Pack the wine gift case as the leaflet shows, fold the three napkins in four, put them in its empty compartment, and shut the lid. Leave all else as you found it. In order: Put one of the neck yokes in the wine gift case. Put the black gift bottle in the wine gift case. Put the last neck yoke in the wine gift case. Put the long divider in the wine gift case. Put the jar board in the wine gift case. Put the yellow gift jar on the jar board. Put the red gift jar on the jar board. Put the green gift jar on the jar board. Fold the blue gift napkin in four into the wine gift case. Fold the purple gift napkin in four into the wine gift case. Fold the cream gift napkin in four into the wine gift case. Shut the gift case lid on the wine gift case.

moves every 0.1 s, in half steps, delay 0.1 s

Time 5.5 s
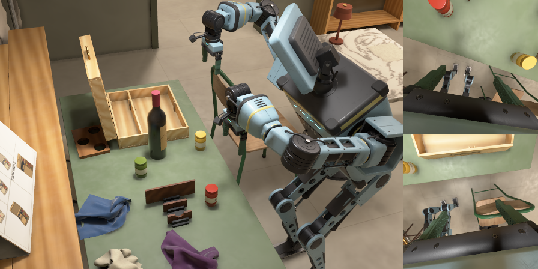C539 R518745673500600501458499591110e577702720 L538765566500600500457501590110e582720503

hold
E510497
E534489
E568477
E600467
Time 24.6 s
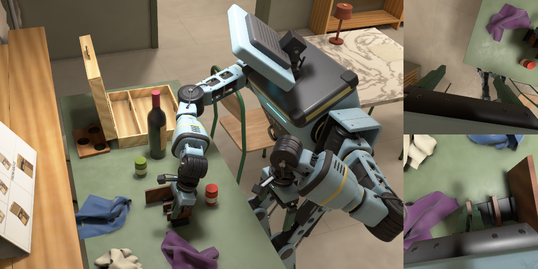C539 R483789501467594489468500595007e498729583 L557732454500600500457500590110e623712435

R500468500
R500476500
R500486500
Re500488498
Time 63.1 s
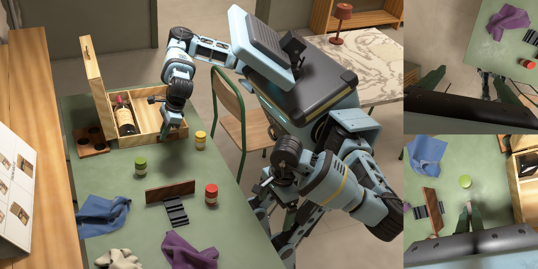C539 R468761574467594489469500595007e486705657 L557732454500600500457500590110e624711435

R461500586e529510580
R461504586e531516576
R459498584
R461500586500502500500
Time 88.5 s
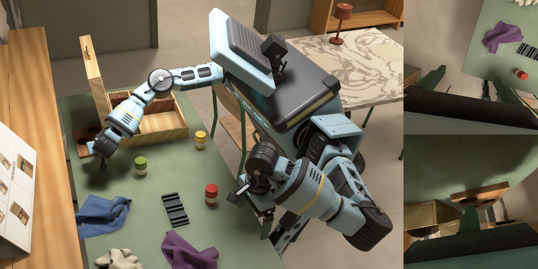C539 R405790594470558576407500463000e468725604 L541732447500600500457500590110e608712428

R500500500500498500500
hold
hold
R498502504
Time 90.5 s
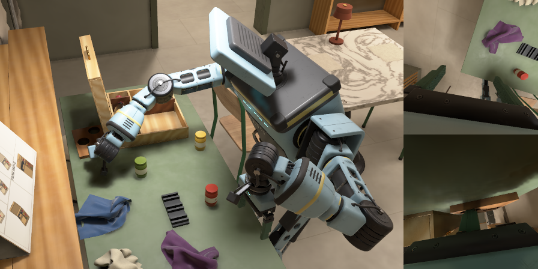C539 R406796594469557576408500462000e469731604 L541732447500600500457500590110e608712428

R514502466
R516502464
R516502466
R516502466498500498500
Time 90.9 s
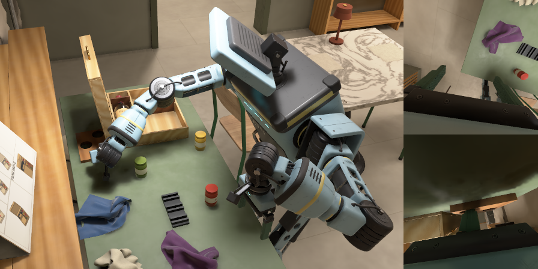C539 R409796587469557576408500462000e470732599 L541732446500600500457500590110e608712428

R516502464492502496500
R518502462488500496500
R516500462488500496500
R516500462486500494500
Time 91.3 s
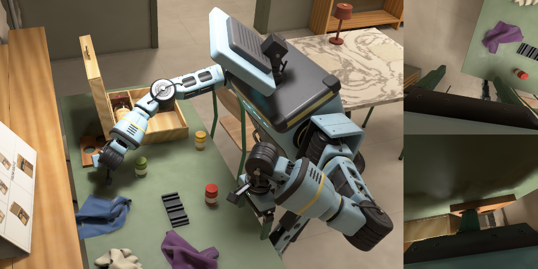C539 R413796578471564571407500462000e471732596 L541732447500600500457500590110e608712428

R516500464486500494500
R516500464486500494500e502488490
R516500464490500496500
R516498462492500496500
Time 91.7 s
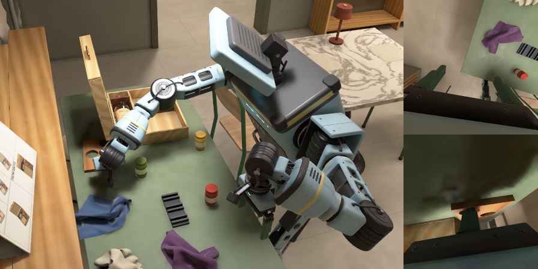C539 R416796570473571565408500462000e472730594 L541732447500600500457500590110e608712428

R518502464492500496500
R518502462492500498500
R516504462494500498500
R514502466494500496500
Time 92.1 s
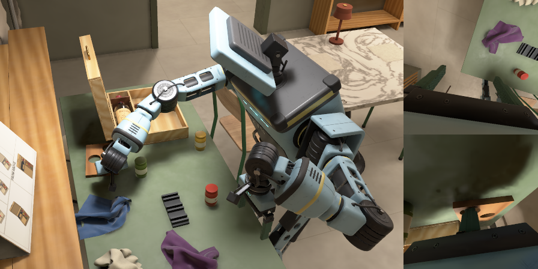C539 R420796562475575561407500462000e474730590 L541732447500600500457500590110e608712428

R514502470494500496500
R512502474494500498500
R510500478
R508500486496500498500
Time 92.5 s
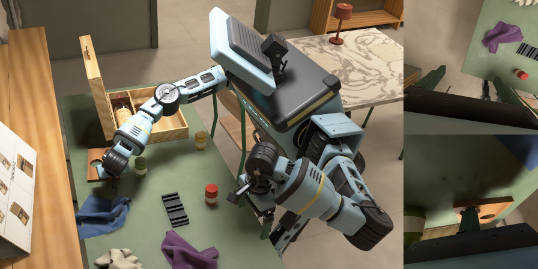C539 R423796556476578558407500462000e476731586 L541732447500600500457500590110e608712428

R502500494
R500500498
hold
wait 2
R500482496
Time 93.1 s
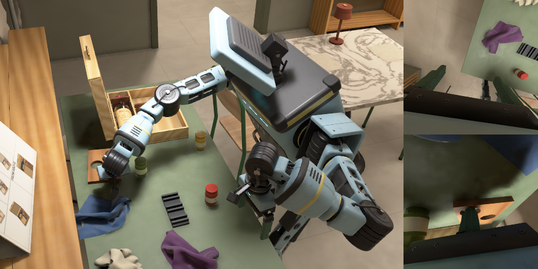C539 R423796556477579557407500462000e476731586 L541732447500600500457500590110e608712428

R502462494
R504450498498504500500
R504452504496508500510
R502468506490516502500e488470516
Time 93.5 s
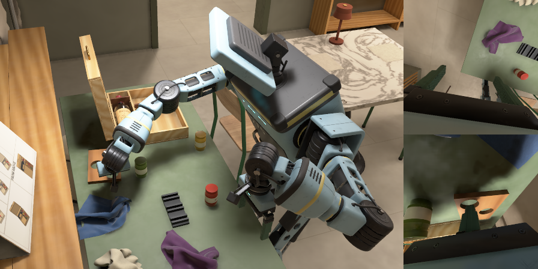C539 R424788555478580556407500464000e474725589 L541732446500600500457500590110e608712428

R504486506486524500509e492482518
R504492506484530500500
R504494506482530500507
R502498510484528500500
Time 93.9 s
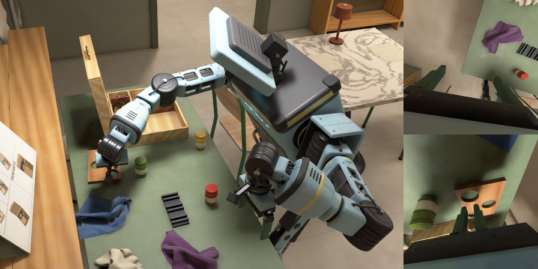C539 R425785556487585550402496482021e472723593 L541732446500600500457500590110e608712428

R502496510484528502507
R502496510482528502500
R502496510482528500507
R502496510484528500500
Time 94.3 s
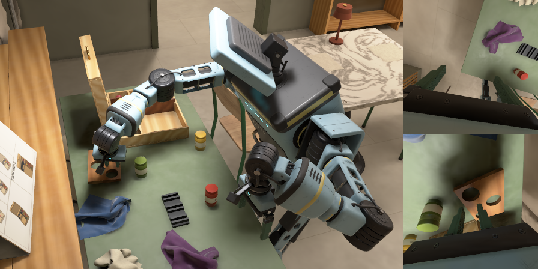C539 R425784558496591540400494504035e469722601 L541732446500600500457500590110e608712428

R502498508484530500506
R502496508482530500500
R502496510482528500507
R500498510484528500500e494494542
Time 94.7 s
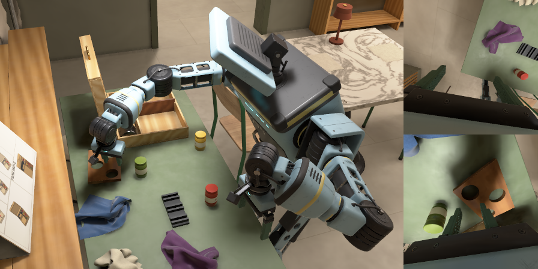C539 R426783560503596528404495527048e467722609 L541733446500600500457500590110e608712428

R500498510484528502507
R500496508484528502500
R500496508484528502506
R498498510486530506500
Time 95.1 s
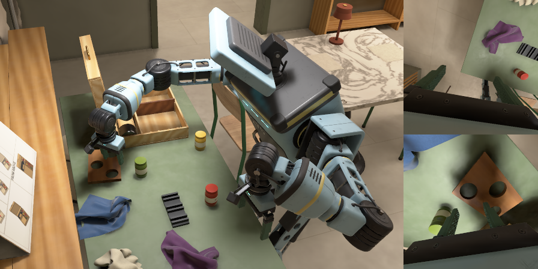C539 R426783562506599515412498547062e466722619 L541732446500600500457500590110e608712428

R498498510490530508506
R498500510492530510500
R496500510492530510506
R496498510492530510500
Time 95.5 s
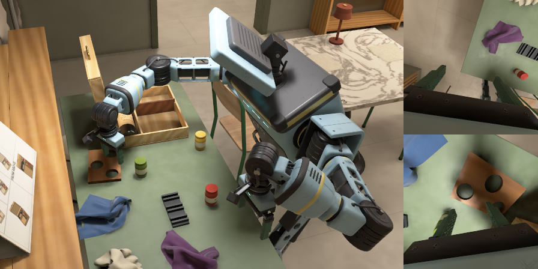C539 R425783565501600506425497566074e465722627 L541732446500600500457500590110e608712428

R496498510492530512506
R496500510492530512500e502494532
R496500512492530510506e502492528
R496500512492530510500
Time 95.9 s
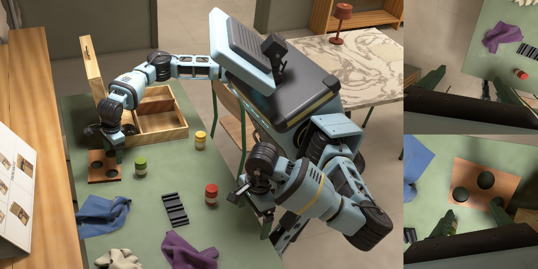C539 R424783567493600500442496582086e466721634 L541732446500600500457500590110e608712428

R496500510492530510506
R496502508492528510500
R496500510494528512506
R496502508492530512500
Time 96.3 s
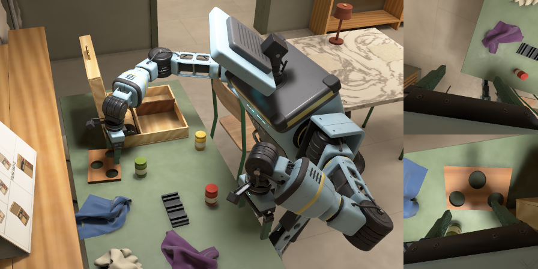C539 R423783569484599497463497593098e467721640 L541733446500600500457500590110e608712428

R496506508492530510500
R494516510494522506500
R494524514498512504500
R492530510
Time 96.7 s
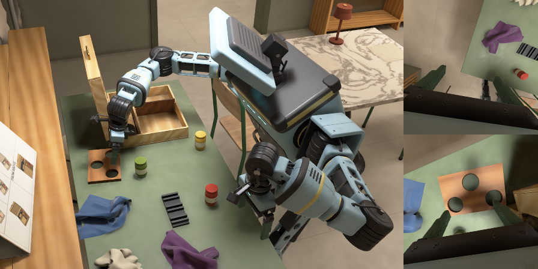C539 R422785571477597496481500598098e468723643 L541732446500600500457500590110e608712428

R494530504500500500503
R498518502500500500500
hold
R500500500
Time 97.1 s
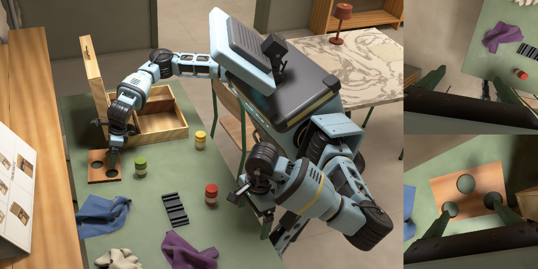C539 R421790572476597496482500598101e468725643 L541732446500600500457500590110e608712428

hold
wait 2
R500506500
R498512500500500500497
R498520498e500502498
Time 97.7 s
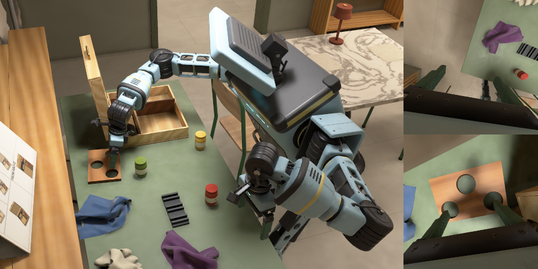C539 R421791572476597496482500598101e468726643 L541732446500600500457500590110e608712428

R498526498e498504492
R496528500
R496528500
R498522500
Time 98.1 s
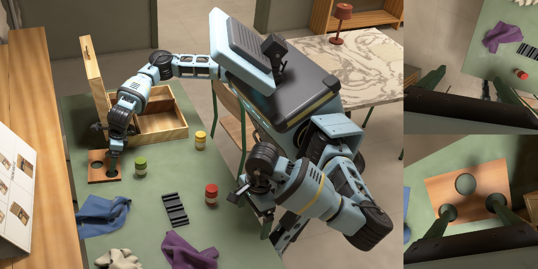C539 R420796572476597496482500598098e467728641 L541732446500600500457500590110e608712428

R498512500
R500506500
R500502500500498500500
hold
